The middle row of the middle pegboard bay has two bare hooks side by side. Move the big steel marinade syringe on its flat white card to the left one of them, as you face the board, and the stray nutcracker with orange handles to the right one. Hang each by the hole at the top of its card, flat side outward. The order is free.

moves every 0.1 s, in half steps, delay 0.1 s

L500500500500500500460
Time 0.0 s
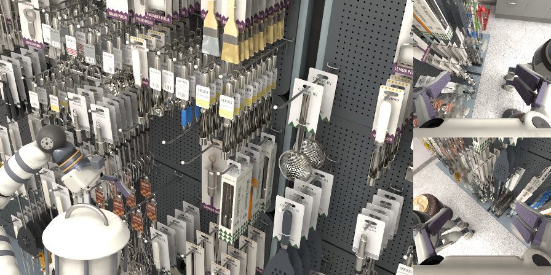C533 R545727441481573566598514513120e554734356 L453727522563573475459504409120e372733522

L503498499501496498460
L507496498503488497460
L517492496507472494500
L526486495508456490460
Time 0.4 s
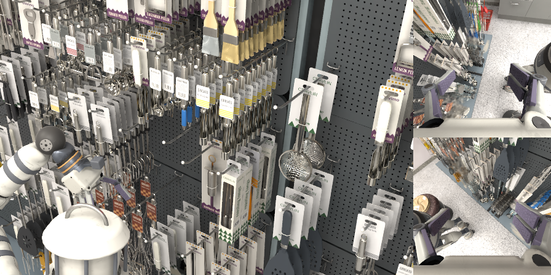C533 R545727441481573566598514513120e554734356 L454727522565573479464506407093e371733522

L535480492509440482466
L542476492512428475500e494494493
L545474494512424468500e507486498
L547472495512424464500e523476507
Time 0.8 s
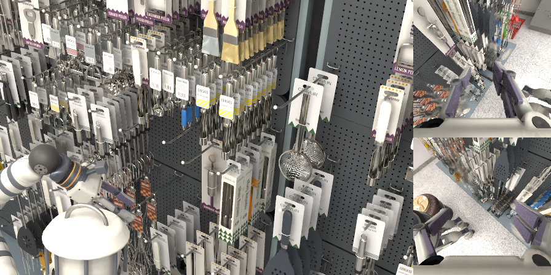C533 R545727441481573566598514513120e554734356 L462723520576563518511515402047e369732520

L548472497512426458500e537464510
L548472499512430453500e559452514
L546472503512436451500e577446517
L545474505512442451500
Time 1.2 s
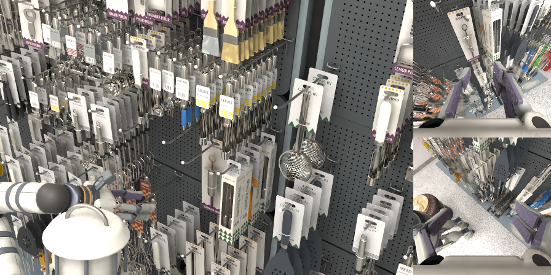C533 R545727441481573566598514513120e554734356 L471717520572538558558512420047e380723523

L543482510510454457500
L540484513509468467500
L530490516505482481500
L520496516
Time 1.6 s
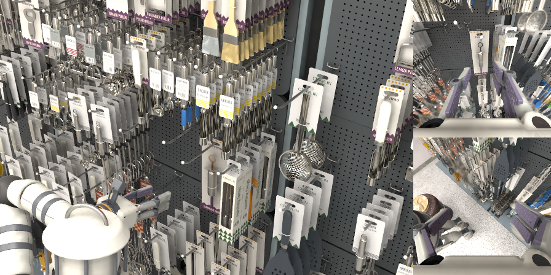C533 R545727441481573565598514513120e554734356 L478714522563519575576501435047e392716524

L512498513
hold
L503500503
hold
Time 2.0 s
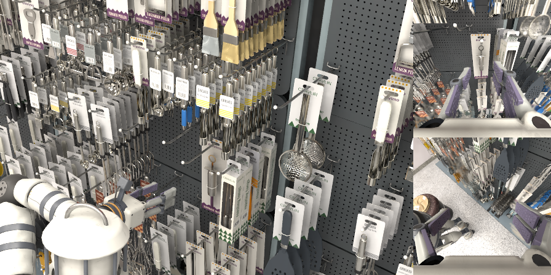C533 R545727441481573566598514513120e554734356 L480714524562518576578500437047e395715524

hold
L500500500
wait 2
L509506510501500498500
L518514524503498497500
L533524543506498496500
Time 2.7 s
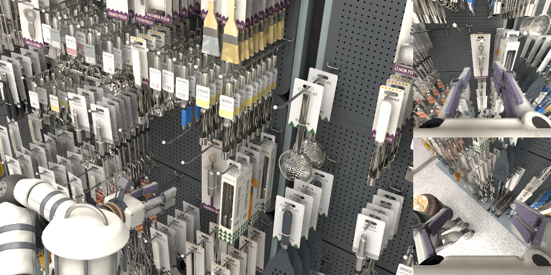C533 R545727441481573566598514513120e554734356 L481714525562517576578500437047e396717525

L543530555506498496500
L548536564507498494500
L549538566508498495500
L551540569509500493500
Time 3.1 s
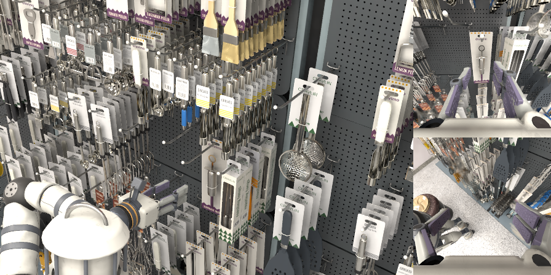C533 R545727441481573566598514513120e554734356 L489719534561513578579500438047e398721527

L551540569508500495500
L551540569508500495500
L551538567508498495500
L551538567507498492500
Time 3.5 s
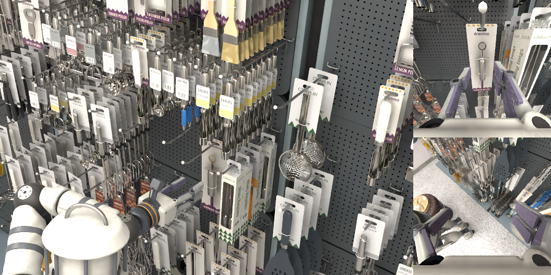C533 R545727441481573566598514513120e554734356 L500727549561506579579500439047e404729531

L550536564507498492500
L542528557
L534516545
L527506536503502499500
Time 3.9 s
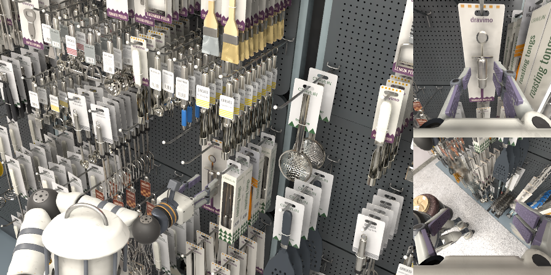C533 R545727441481573566598514513120e554734356 L509734560560501580580500440047e410733533

L523502530
L514500520
hold
hold
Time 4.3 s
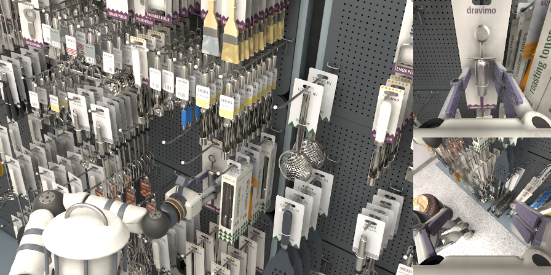C533 R545727441481573566598514513120e554734356 L512734565560500580580500440047e412734533

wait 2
L500500500500500500460
L500500500500500500460
L500500500500500500460
hold
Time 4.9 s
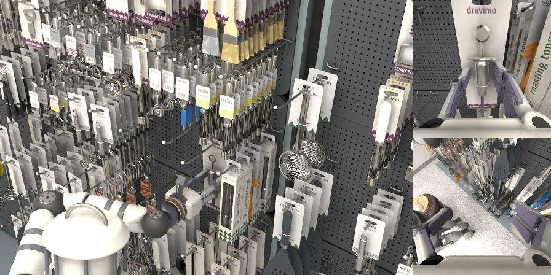C533 R545727441481573566598514513120e554734356 L512734565560500580580500440047e412734533

hold
L500500500500500500460
hold
hold
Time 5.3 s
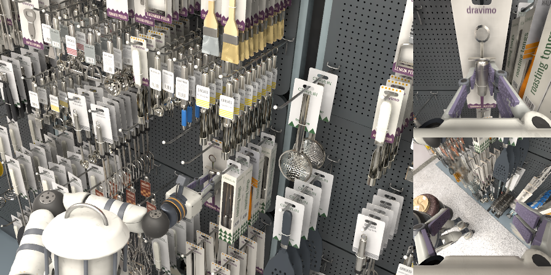C533 R545727441481573566598514513120e554734356 L512734565560500580580500440024e412734533

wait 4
L492498488
L480496475
L467496457495500502500
L457494445491498507500
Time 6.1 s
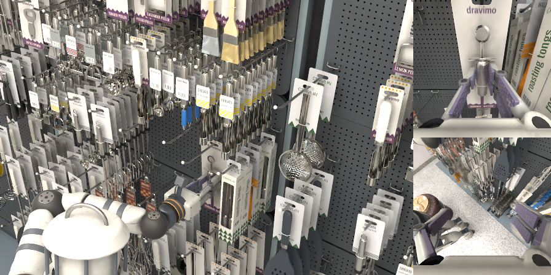C533 R545727441481573566598514513120e554734356 L511734563560500580580500440023e410734533

L452496434486498509500
L449496431485498511500e479482494
L449494431484500513500
L451494434484500513500
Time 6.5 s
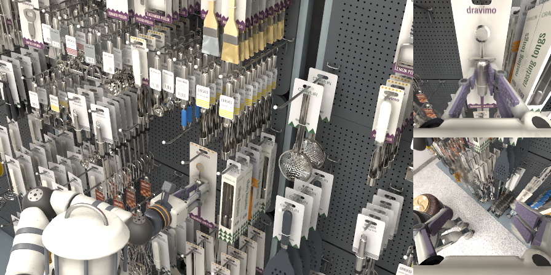C533 R545727441481573566598514513120e554734356 L501733550560511579580500440023e404730532

L458492443486500509500
L465496452488498508500
L473498464491498507500
L477496470493500506500
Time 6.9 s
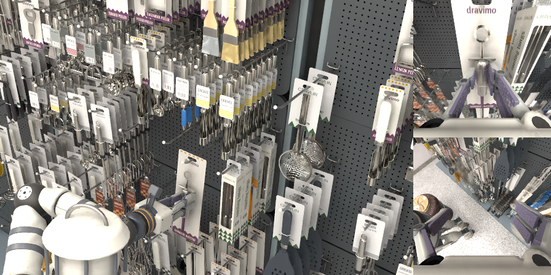C533 R545727441481573566598514513120e554734356 L494732541559520578580500440023e402726530

L482494474494500504500
L485488477494500504500
L486486480494500504500
L486486480494500504500
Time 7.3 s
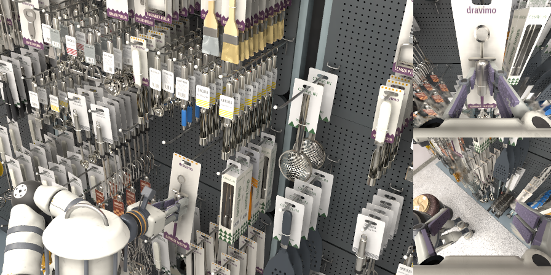C533 R545727441481573566598514513120e554734356 L490731535558526577580500440023e401724529

L485486479494500504500
L485486479494500504500
L485484479494500504500
L486484480494500504500
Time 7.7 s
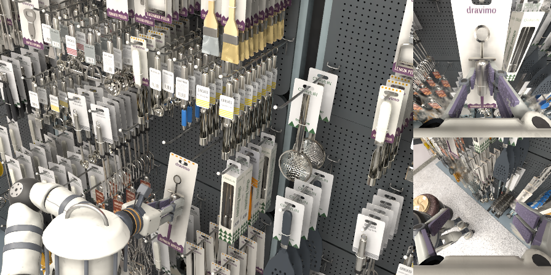C533 R545727441481573566598514513120e554734356 L487729531557530576580500440023e400721528

L485486479
L479488477497500503500
L463492475
L447492477497498503500
